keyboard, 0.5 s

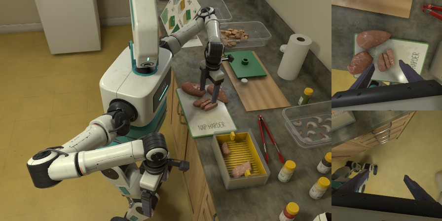R -16 889 486, 0 100 0, -34 0 -94, 128. L 223 958 1058, 0 100 0, 46 0 -89, 90. Base. Camera 1048, 1 71 70, 100 -2 0

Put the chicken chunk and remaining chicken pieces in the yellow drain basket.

L> a3 f27 w2 q2
